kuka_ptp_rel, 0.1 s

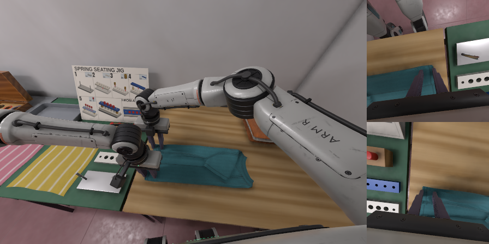R joints 93 -10 -118 55 -68 70 74, 490 74 781, -5 1 -100, -23 -97 0, 30. L joints 93 31 -113 120 78 -70 78, 359 102 780, 5 -1 -100, 23 97 0, 30. Torso joints 313. Base. Head -7 46. Camera 150 -10 1283, 69 -8 -72, -12 -99 0

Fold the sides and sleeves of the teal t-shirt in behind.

R: PTP_REL {A1 -0.30, A2 -0.11, A3 -0.09, A4 -0.34, A5 -0.07, A6 -0.09, A7 -0.17}
L: PTP_REL {A1 -0.30, A2 -0.09, A3 -0.14, A4 -0.27, A5 -0.28, A6 0.18, A7 -0.07}
